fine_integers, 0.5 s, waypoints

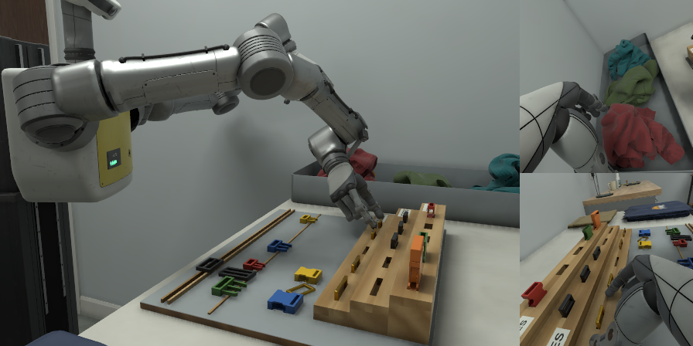R 712 -83 53, 62 -28 -73, -44 -90 -2, 39, tips 13 13 133, 17 89 135, 7 47 80, -11 43 71. L 592 326 293, 0 0 -100, -100 0 0, 104, tips 9 10 133, 25 -112 135, 6 -113 135, -11 -113 131. Base. Camera 490 -987 329, -3 98 -19, 100 3 0
71171,-8260,5292,27183,-6390,10878,3879,1252,1332,13349,1650,8948,13529,684,4714,7977,-1063,4334,7093,59178,32552,29319,22192,-22199,-18,10370,877,991,13309,2489,-11246,13485,647,-11256,13531,-1137,-11329,13127,0,0,0

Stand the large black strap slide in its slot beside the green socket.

65048,-11330,10673,28488,-6585,7901,4040,1250,1220,13399,1657,8969,13591,685,4715,7988,-1065,4333,7103,59111,32605,29352,22202,-22207,-23,10370,877,990,13309,2492,-11246,13485,647,-11256,13531,-1140,-11329,13127,1,3,1
